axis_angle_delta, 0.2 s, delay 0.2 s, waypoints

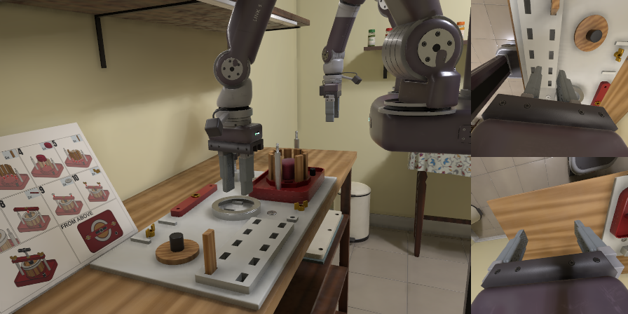R 323 -433 1029, 0 0 -100, 0 100 0, 94. L 369 327 998, 1 -1 -100, 99 -15 1, 32. Base. Camera 80 936 1222, 42 -88 -24, -91 -42 -5

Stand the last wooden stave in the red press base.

right position: 0.0 0.0 0.0; rotation: -0.79 -0.61 -0.08 0.1
left position: 0.5 9.2 -1.6; rotation: 0.09 0.02 1.00 7.0
base: 0.0 0.0 -0.1
